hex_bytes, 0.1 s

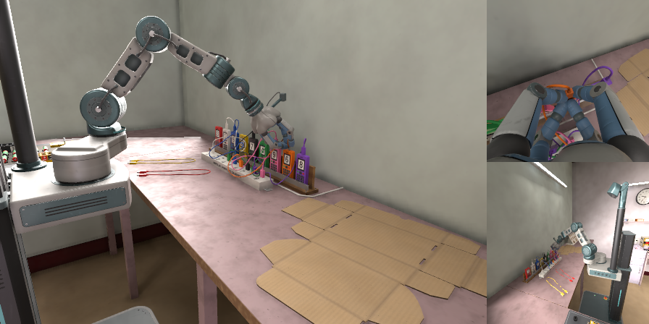R 149 271 1085, 65 75 15, -37 48 -79, 2, tips 0 -12 153, 20 0 159, 0 9 153, -9 0 153. Base. Camera 416, 0 30 95, 100 -1 0

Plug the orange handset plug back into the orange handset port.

7F081381284880D7F9FFF800800800800800800800800800800800800800800800
